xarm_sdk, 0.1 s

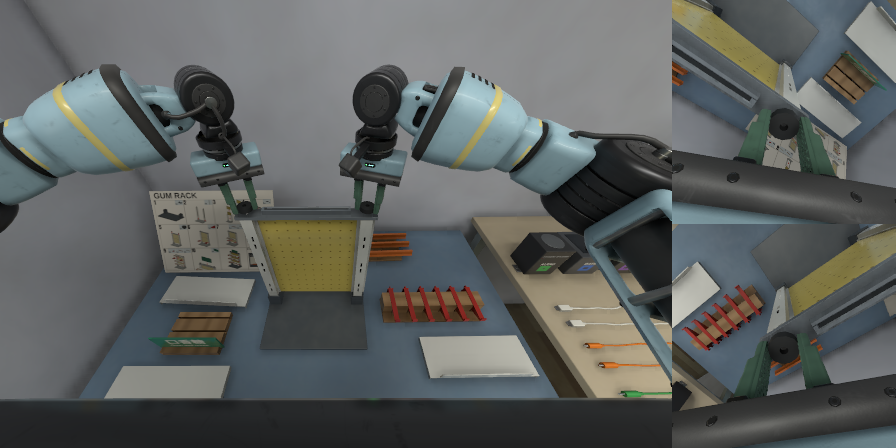R 493 -68 411, 1 0 -100, 35 94 0, 29. L 493 195 411, 0 0 -100, -40 91 0, 29. Base. Head 0 43. Camera 119 0 709, 73 0 -69, 0 -100 0
right.set_servo_cartesian([492.9, -67.7, 410.9, 179.9, 0.3, 159.6])
right.set_gripper_position(228)
left.set_servo_cartesian([493.2, 195.2, 410.8, -179.9, 0.0, -156.1])
left.set_gripper_position(226)
base.move(0.0, 0.0, 0.0)
head.move(-0.1, 43.5)

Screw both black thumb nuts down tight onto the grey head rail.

right.set_servo_cartesian([493.0, -67.7, 409.0, 179.9, 0.3, 133.3])
right.set_gripper_position(198)
left.set_servo_cartesian([493.7, 195.2, 409.8, -179.9, 0.0, -183.1])
left.set_gripper_position(200)
base.move(0.0, -0.1, 0.0)
